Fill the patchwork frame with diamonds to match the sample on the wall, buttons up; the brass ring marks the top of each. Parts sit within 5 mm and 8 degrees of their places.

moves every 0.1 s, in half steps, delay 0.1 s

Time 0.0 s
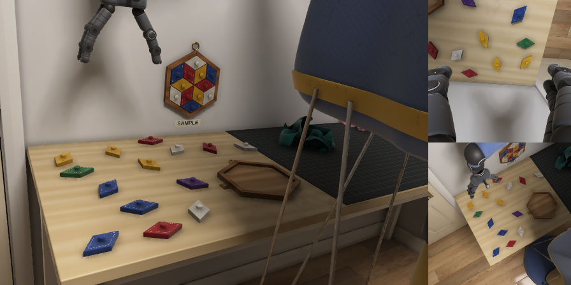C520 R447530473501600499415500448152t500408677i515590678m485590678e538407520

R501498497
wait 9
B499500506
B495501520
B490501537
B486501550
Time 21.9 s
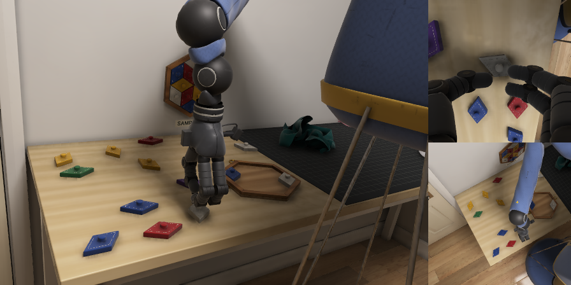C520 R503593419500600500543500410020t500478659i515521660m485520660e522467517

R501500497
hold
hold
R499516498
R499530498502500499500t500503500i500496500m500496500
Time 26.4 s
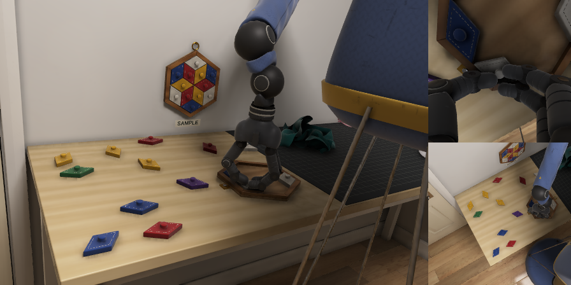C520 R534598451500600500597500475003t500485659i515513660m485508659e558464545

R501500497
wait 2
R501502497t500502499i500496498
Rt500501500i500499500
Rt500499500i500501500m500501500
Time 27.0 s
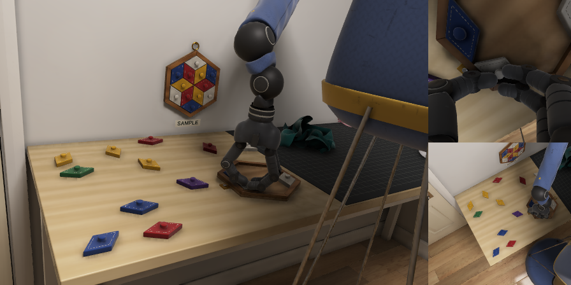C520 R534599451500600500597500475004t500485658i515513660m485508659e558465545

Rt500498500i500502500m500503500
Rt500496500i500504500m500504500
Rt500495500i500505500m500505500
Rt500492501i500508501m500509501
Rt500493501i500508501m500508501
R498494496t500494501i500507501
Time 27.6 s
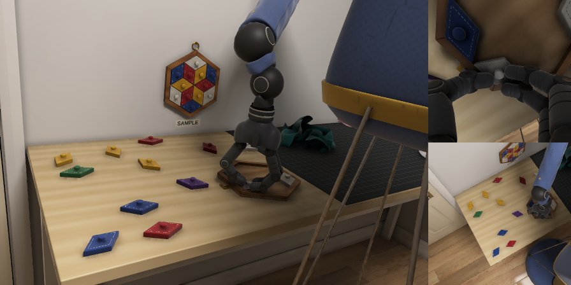C520 R534599451500600500597500475011t500481658i515516659m485513659e558465545

R498484496t500496501i500505501m500504500
R493470490t500501500i500501500m500502500
R482454478t500503500i500498500e473464492
R463454460i500497500e447464476
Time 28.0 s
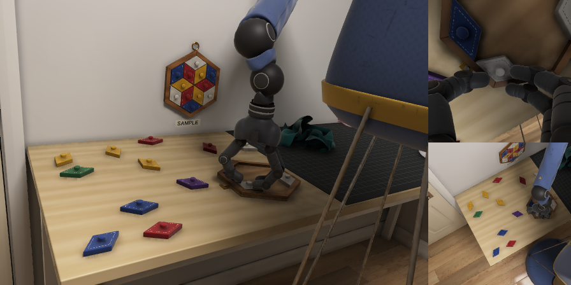C520 R534596450500600500597500475025t500474659i515524660m485521660e557463545

R443470444t500502500e427480459
R429486433500502500500e420498447
R427494430e422506442
R426498428e425510438
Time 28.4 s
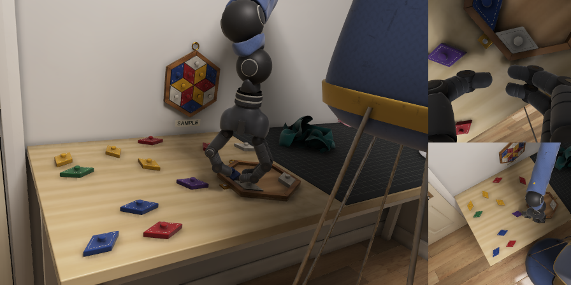C520 R522589440500600500597500475021t500478659i515521660m485521660e541458535

R429498429e430508440
R429498429500502500500e434508440
R430498431e440506441
R429498429
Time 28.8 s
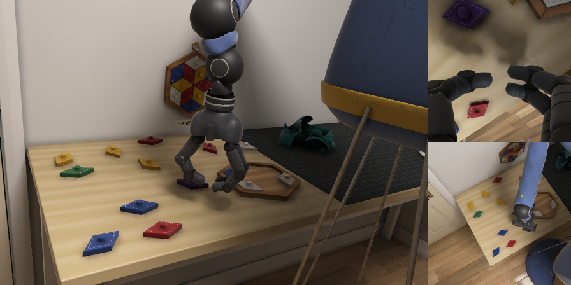C520 R508589426500600500597500474020t500478659i515521660m485521660e524459521

R427498430
R427498430
R427498430499502503500
R429498429
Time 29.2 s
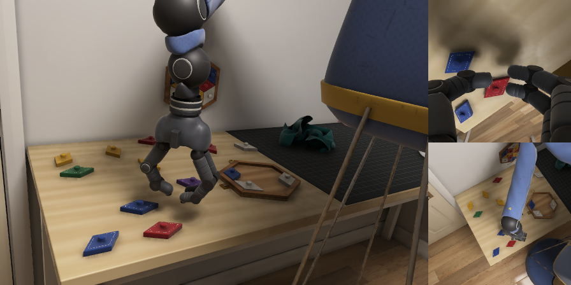C520 R490589410501600500596499474020t500478659i515521660m485521660e511461506

R429498429e455502431
R429498429
R427500430500502500500
R434506435
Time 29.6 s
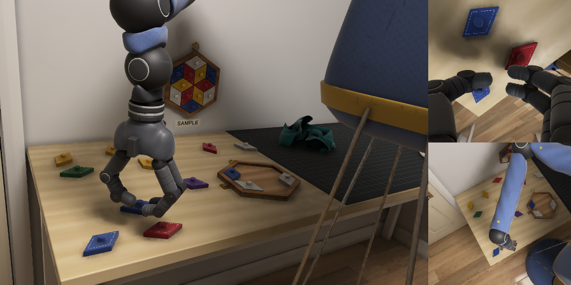C520 R475589394500600500596500473020t500478659i515521660m485521660e501462490

R445514447
R464518465
R484516483
R497510495
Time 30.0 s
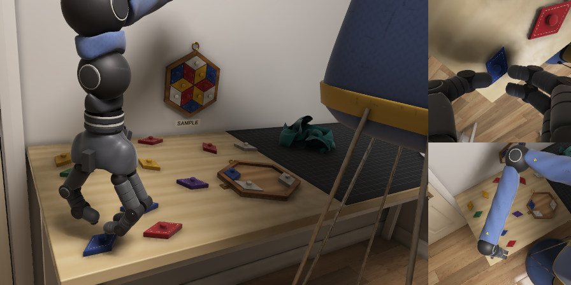C520 R462592383501600500596499472020t500478659i515521660m485521660e495466477

R500504500
hold
R502498499
hold
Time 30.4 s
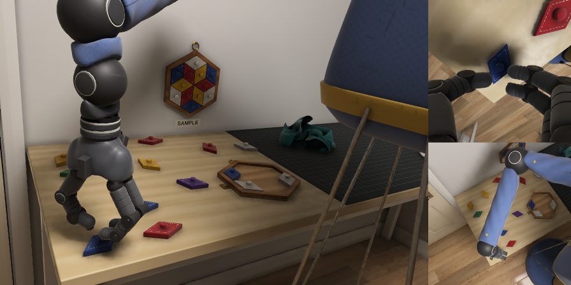C520 R462594382501600500596499472020t500478659i515521660m485521660e495467476

hold
hold
R503498501
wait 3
R502516499501502502500
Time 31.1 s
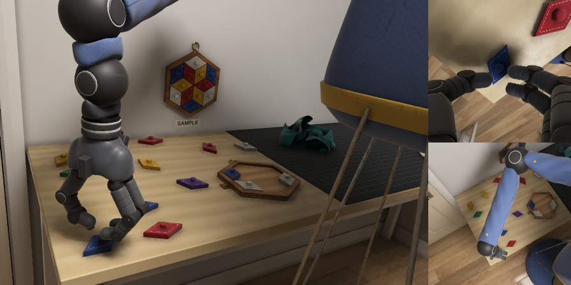C520 R462594382500600500596500472020t500478659i515521660m485521660e495467476

R502530499t500503500i500496500m500496500
R502528499t500504500i500495500m500495500
R502518499t500504500i500495500
R502508499t500504500i500495500m500495500
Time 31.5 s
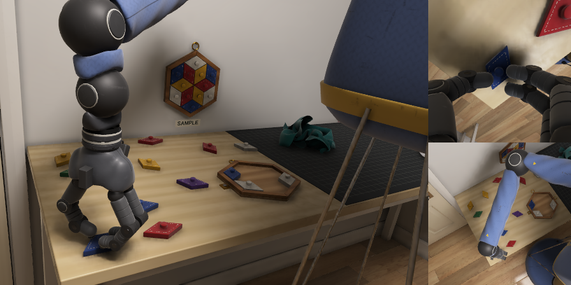C520 R462599382500600500596500471015t500480659i515518660m485518660e495470475

Rt500504500i500495500m500495500
Rt500504500i500495500m500495500
Rt500499500i500501500m500495500
Ri500501499m500495500
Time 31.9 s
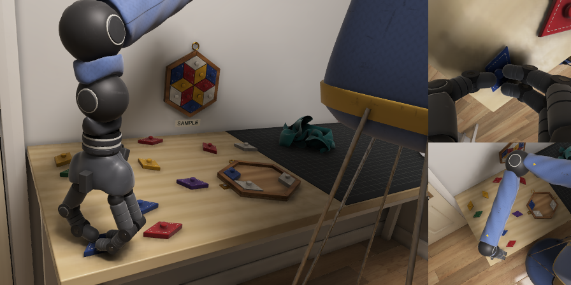C520 R462600382500600500596500471006t500484659i515513661m485512660e495471475

Rt500501499i500498499m500501500
Rt500504498i500496499m500500499
Rt500505498i500495499m500500499
R502494499
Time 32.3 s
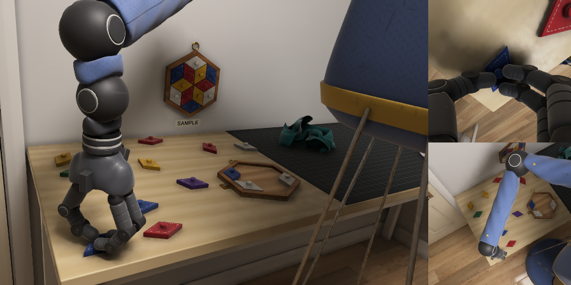C520 R462600382500600500596500471005t500484659i515513660m485510660e495471475

R502486499i500496498m500499499
R503474501i500495498m500499500
R513456507500504500500
R525446518500508500500m500499500
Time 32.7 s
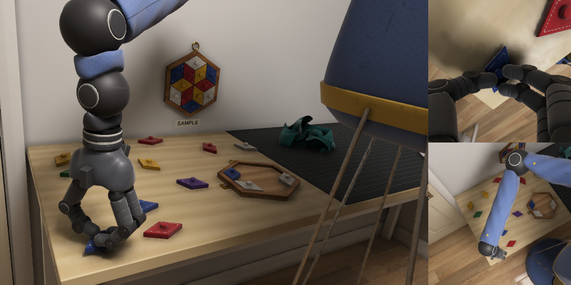C520 R462597383500600500596500471003t500485658i515513661m485509659e495469476

R551456537500510500500e520472551
R574472554500512500500e531478567
R583488560500514500500e540494576
R584496562499514498500
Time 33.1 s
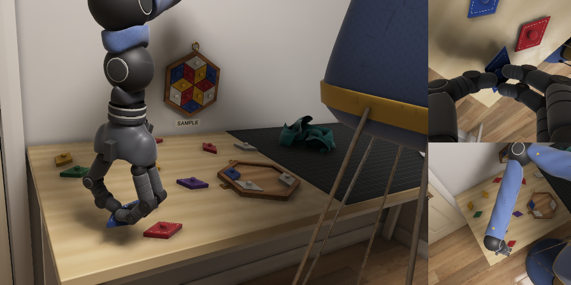C520 R472588390499600500593501464003t500485658i515513661m485508659e499463487

R584498562501512497500e544496572
R583498560501512497500e533460559
R583500560502512499500e532454558
R583500560501512497500e545480564
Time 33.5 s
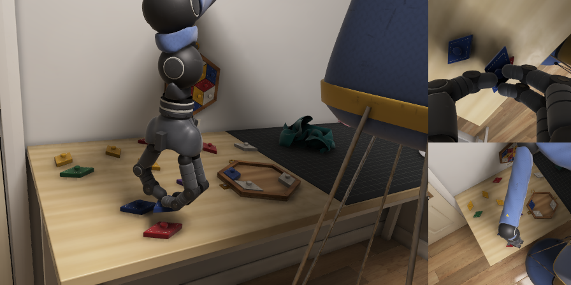C520 R490588405499600500589501455003t500485658i515513661m485508659e508460502

R582498561499514498500e557496570
R582498561499514498500e567510576
R583500563501512497500e573522575
R584500562501512497500e577518575
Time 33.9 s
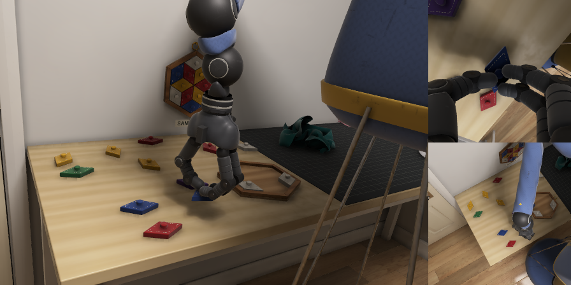C520 R508588418499600500584501446003t500485658i515513661m485508659e519458516

R583498558502512499500
R581498559502512499500
R581500559500512500500
R582500561500514500500e597496569
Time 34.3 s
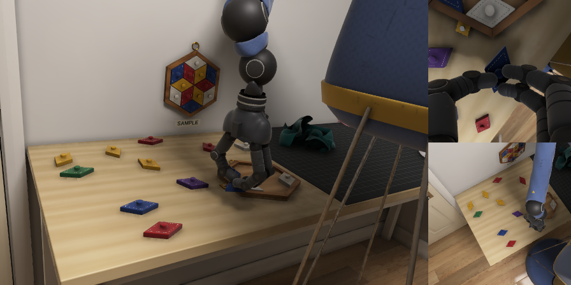C520 R527588433499600500579500439003t500485658i515513661m485508659e536461531

R583500560501514497500t500503499i500494497
R580502557501512497500
R569510550502512499500
R552516538502512499500
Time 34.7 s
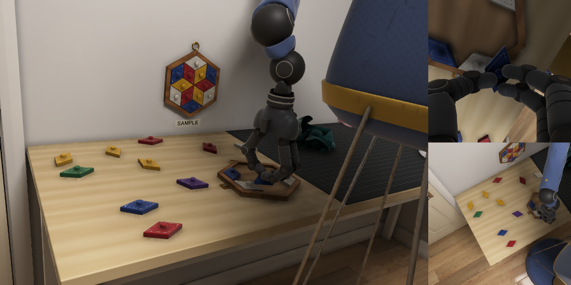C520 R545589446500600500572500431003t500485659i515512661m485508659e557461545

R531518520499510498500
R511516508500506500500
R503508501502502499500
hold
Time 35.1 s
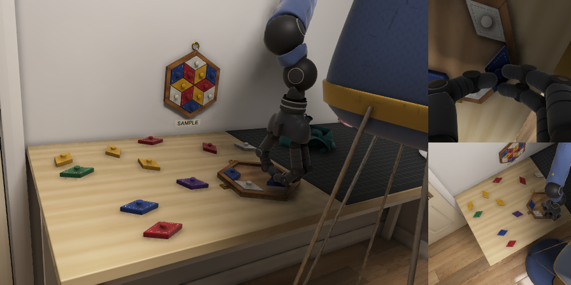C520 R552593452500600499567500426003t500485659i515512661m485508659e570464551

R500498496
hold
hold
hold
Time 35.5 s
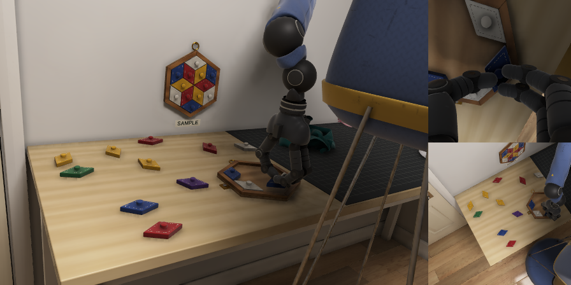C520 R552593452500600500567500426003t500485659i515512661m485508659e569465550

R498498496
R497498495
hold
hold
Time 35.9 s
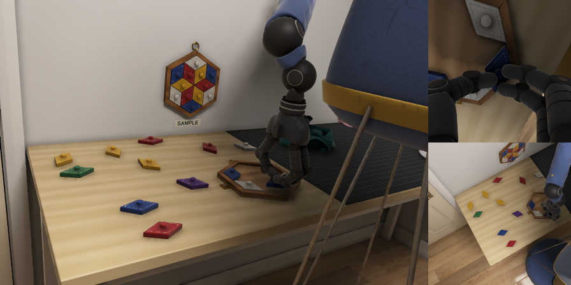C520 R552593452500600500567500426003t500485659i515512661m485508659e569465550

hold
R501502497500506500500
R499508498500510500500
R499516498
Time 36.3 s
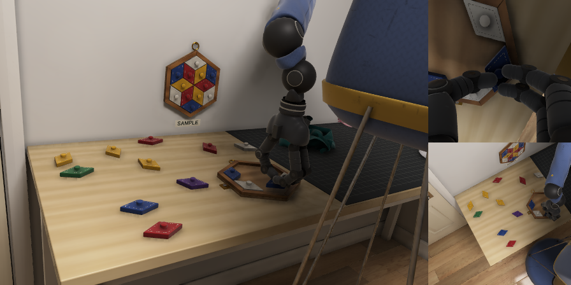C520 R552593452500600500566500425003t500485659i515512661m485508659e569465550

R501520497e530534505
R502516495e535540506
R502510495e530532505
R502506495501500502500e520518503
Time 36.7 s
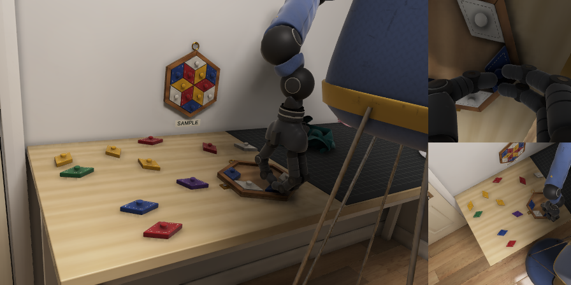C520 R552598452501600500564499423003t500485659i515512661m485508659e573471550

Re515508503
R500500496
hold
hold
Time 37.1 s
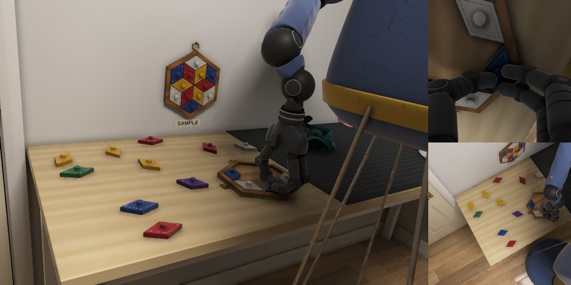C520 R552598452500600500564500423003t500485659i515512660m485508659e574474550

R501500497t500502499i500496498
R501502497t500501500i500499499
Rt500499500i500501500m500501500
Rt500498500i500502500m500503500
Rt500496500i500503500m500504500
Rt500495500i500505500m500505500
Rt500492501i500509501m500509501
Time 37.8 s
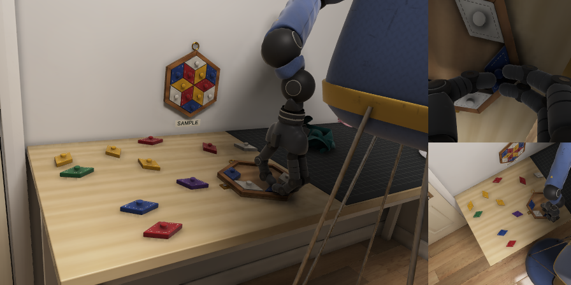C520 R552599452500600500564500423007t500483658i515513659m485511659e574474550

Rt500493501i500509501m500508501
R501492497t500494501i500508501m500506501
R499482498i500505501
R489468492t500501500i500500501
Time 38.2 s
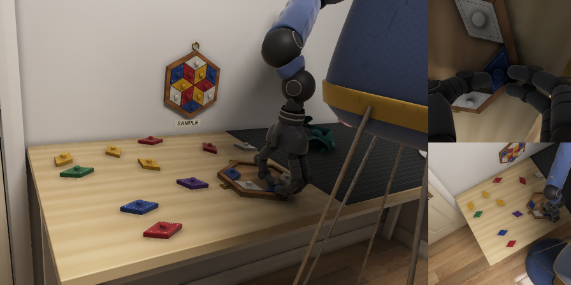C520 R552598452500600500564500423023t500475659i515522660m485519660e574474550

R474454484t500504500i500497500
R449458475500502500500
R423472466e425472469
R411488459e416484460
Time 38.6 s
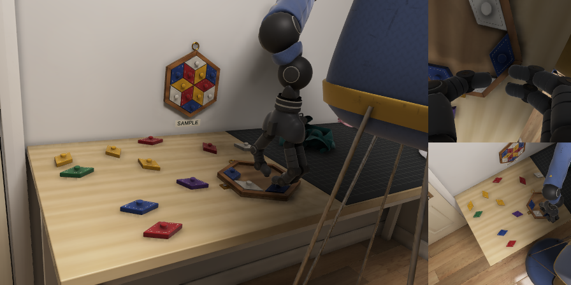C520 R546591449499600500563500423021t500477659i515522660m485520660e566468548

R408494458500502500500e423492457
R411498459
R409498460500502500500
R409498460
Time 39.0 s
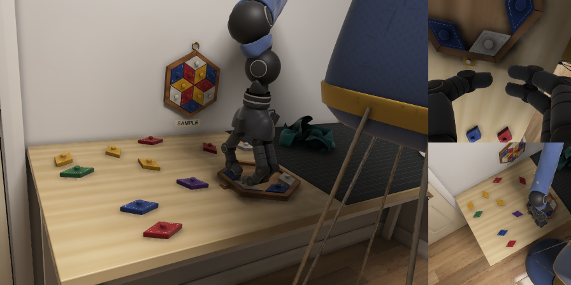C520 R527589440500600500562500422020t500478659i515521660m485520660e547465539

R409496460
R411498459501502502500e443496455
R411498459e445494456
R408498458e450500456
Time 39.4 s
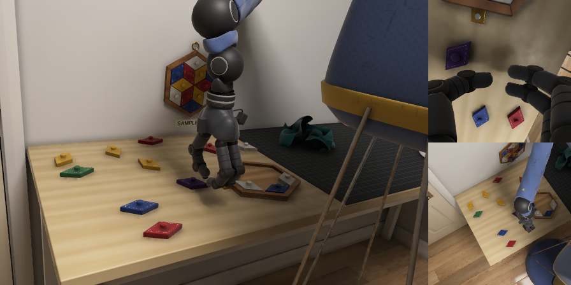C520 R509589433501600500562500421020t500478659i515521660m485520660e533465528

R409498460498502501500e452492455
R411498459e439462444
R411500459501502502500e441466443
R417504462e456494451
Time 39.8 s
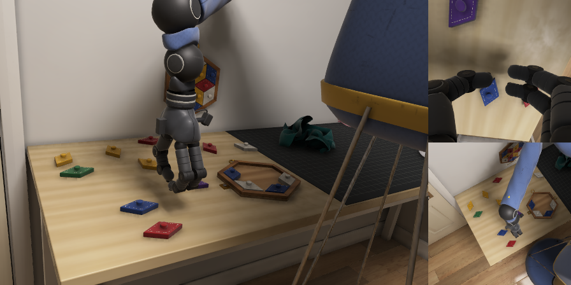C520 R487589423501600500561499420020t500478659i515521660m485520660e520461516

R432514470e471514461
R456520480e483518475
R478518489499502503500e491512487
R495510496e498506496
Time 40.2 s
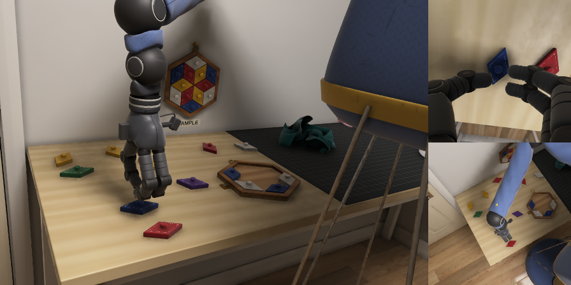C520 R472592417501600500560500420020t500478659i515521660m485520660e511461506

Re504506503
hold
hold
R499502498
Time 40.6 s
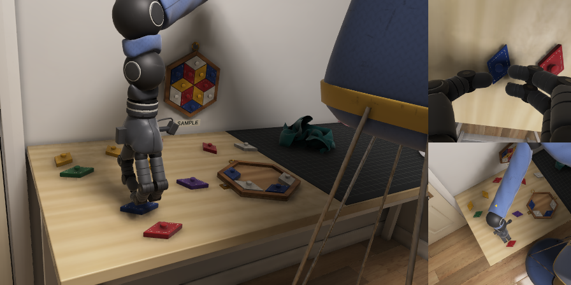C520 R471594417500600500559500420020t500478659i515521660m485520660e511462506

R499516498
R500530500502500499500t500503500i500496500m500496500
R502528499t500504500i500495500m500495500
R501518497t500504500i500495500m500495500
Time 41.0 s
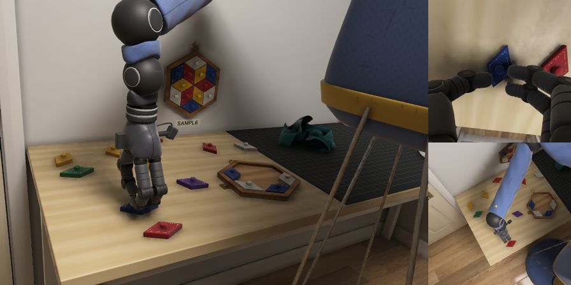C520 R471598417500600500559500420019t500479659i515520660m485519660e511465505

Rt500504500i500495500m500495500
R501500497t500504500i500495500m500495500
Rt500504500i500495500m500495500
Rt500499500i500499500m500495500
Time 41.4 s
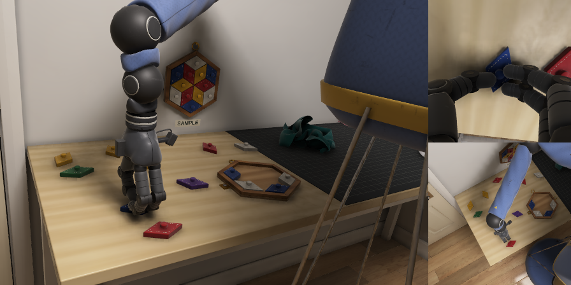C520 R471600417500600500559500420008t500484659i515514660m485513660e511467504

Ri500500499m500495500
Rt500502498i500498498m500500499
Rt500504498i500496499m500500499
Ri500497499m500501499
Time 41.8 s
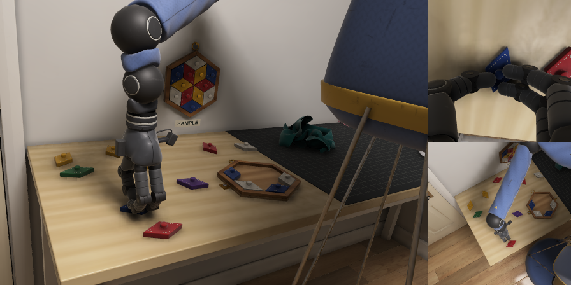C520 R471600417500600500559500420005t500483659i515513660m485508660e511467504

R499494498i500497499
R499486498
R502474499500502500500
R512458505500508500500t500502499
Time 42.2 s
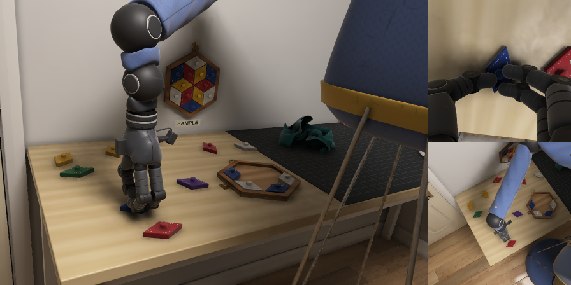C520 R471599417500600500559500420004t500485659i515513660m485509659e511466505

R525446518500514500500
R548454540500520500500e540472554
R569472559500524500500e557478570
R581488568499524498500
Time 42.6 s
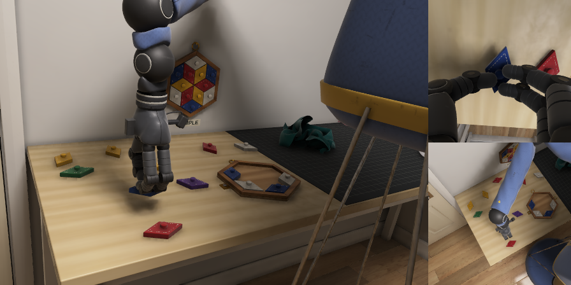C520 R475590420500600500553500415004t500485659i515513660m485509659e516460512

R581496568499524498500t500503499i500496499m500499500
R583498567500524500500
R583498567502524499500i500496498e582496570
R580500566501524497500t500501499i500497498m500501500e584496565
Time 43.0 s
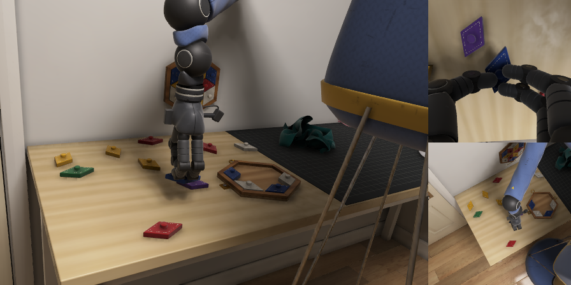C520 R492588435500600500536500407003t500485659i515513661m485509659e532459528

R580500566499526498500e592494563
R581498568500526500500e602494566
R581498568502524499500t500502499
R583500567501524497500
